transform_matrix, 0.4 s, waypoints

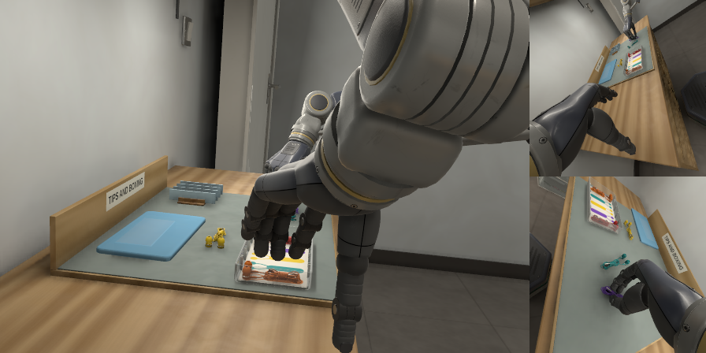R 409 -306 28, 0 0 -100, 50 87 0, 8, tips 15 34 124, 24 57 125, 7 58 125, -10 40 62, -21 39 56. L 349 392 146, 8 -18 -98, -40 89 -20, 96, tips 15 12 123, 21 -106 124, 4 -106 125, -13 -107 122, -28 -104 102. Base. Camera 358 780 313, 10 -97 -21, -99 -11 8
right matrix: -0.866 0.499 -0.001 0.409 0.499 0.866 0.005 -0.306 0.004 0.003 -1.000 0.028; gripper: 0.008; thumb: 0.015 0.034 0.124; index: 0.024 0.057 0.125; middle: 0.007 0.058 0.125; ring: -0.010 0.040 0.062; little: -0.021 0.039 0.056
left matrix: -0.912 -0.401 0.082 0.349 -0.409 0.894 -0.183 0.392 0.000 -0.200 -0.980 0.146; gripper: 0.096; thumb: 0.015 0.012 0.123; index: 0.021 -0.106 0.124; middle: 0.004 -0.106 0.125; ring: -0.013 -0.107 0.122; little: -0.028 -0.104 0.102
base: 0.000 0.000 0.000

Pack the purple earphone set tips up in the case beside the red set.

right matrix: -0.866 0.499 -0.001 0.409 0.499 0.866 0.005 -0.306 0.004 0.003 -1.000 0.043; gripper: 0.000; thumb: 0.016 0.048 0.120; index: 0.022 0.049 0.123; middle: 0.006 0.051 0.123; ring: -0.010 0.040 0.059; little: -0.021 0.039 0.053
left matrix: -0.912 -0.401 0.082 0.349 -0.410 0.894 -0.184 0.392 0.000 -0.201 -0.980 0.146
